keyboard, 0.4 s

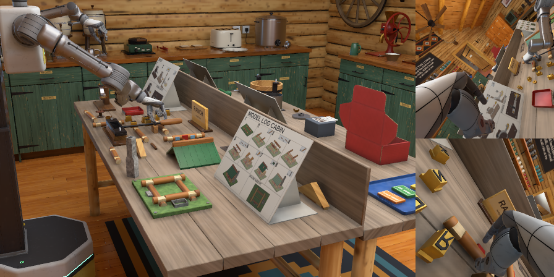R -250 691 2322, 28 91 -32, 91 -14 40, 20, tips 14 25 134, 16 76 135, 7 46 80, -11 44 71. L -635 324 2817, 40 91 9, -85 34 40, 21, tips 14 -25 134, 16 -77 135, 6 -47 81, -11 -44 71. Base. Camera 729, 0 32 95, 100 0 0

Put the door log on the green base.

R> f16 x10 thumb 1 7 0 index 0 -6 0
